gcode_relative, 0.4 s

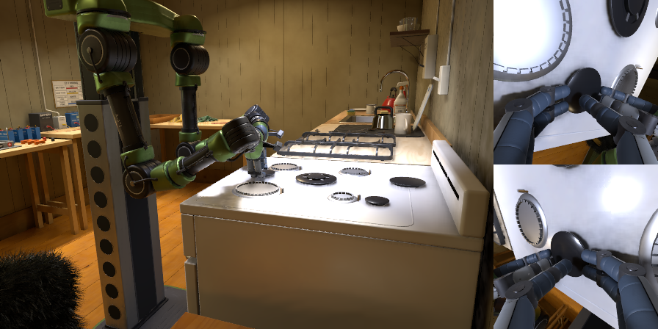R 468 -41 945, -7 61 -79, 7 -78 -62, 12, tips 0 -13 145, 12 16 147, -12 15 147. L 451 24 944, 27 -55 -79, 34 -71 61, 12, tips 0 13 145, 12 -16 147, -12 -16 147. Base. Camera 849 -1049 1205, -38 90 -22, 92 38 -3

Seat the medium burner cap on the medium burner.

T1 G91 G1 X60.3 Y26.0 Z16.6 A0.2 B0.0 C-1.1 S0.0
T1 M100 (index) 0.0 -2.1 -0.2
T1 M100 (middle) 0.0 -1.6 -0.1
T2 G91 G1 X61.2 Y26.3 Z16.6 A-0.1 B0.1 C-1.2 S0.0
T2 M100 (index) 0.0 2.2 -0.2
T2 M100 (middle) 0.0 3.3 -0.3
